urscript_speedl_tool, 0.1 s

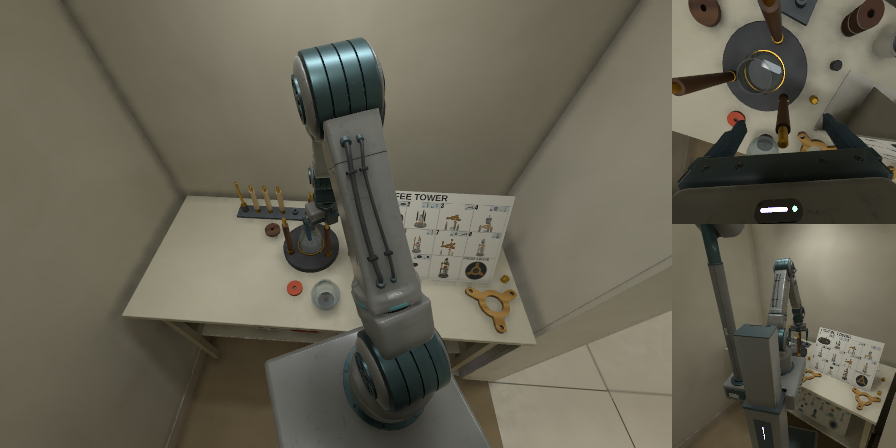R -26 689 521, 0 100 0, 91 0 42, 110. Base. Head -19 52. Camera 862, 0 79 62, 100 0 0

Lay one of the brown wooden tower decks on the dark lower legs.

speedl(in_tool([0.000, 0.006, -0.163, 0.00, 0.00, 0.00]), a=5)
rq_move(0)
set_base([0.000, 0.000, 0.00])
set_head([0.00, 0.00])
